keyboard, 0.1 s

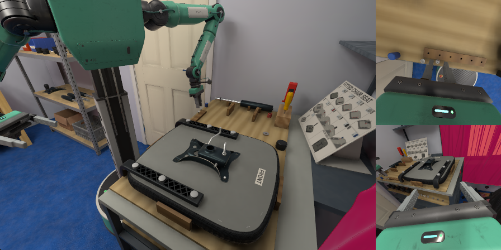R -487 294 456, 96 26 -7, -8 1 -100, 110. L 68 445 1005, 18 98 -11, -50 0 -86, 26. Base. Camera 523, -1 51 86, 100 1 0

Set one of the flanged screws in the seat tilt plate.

L> f7
